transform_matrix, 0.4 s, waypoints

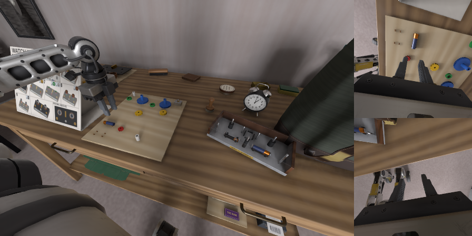R 329 -291 946, 0 0 -100, 16 -99 0, 44. L 345 446 877, 0 0 -100, 99 15 0, 29. Base. Head 27 41. Camera 115 38 1173, 67 34 -66, 45 -89 0
right matrix: 0.987 0.160 -0.003 0.329 0.160 -0.987 0.001 -0.291 -0.003 -0.001 -1.000 0.946; gripper: 0.044
left matrix: -0.154 0.988 0.002 0.345 0.988 0.154 0.000 0.446 0.000 0.002 -1.000 0.877; gripper: 0.029
base: 0.000 0.000 0.000
head: 0.471 0.715

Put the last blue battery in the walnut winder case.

right matrix: 0.987 0.160 -0.003 0.329 0.160 -0.987 0.000 -0.291 -0.003 -0.001 -1.000 0.946
left matrix: -0.178 0.984 -0.003 0.336 0.984 0.178 0.006 0.486 0.006 -0.002 -1.000 0.844
head: 0.469 0.715
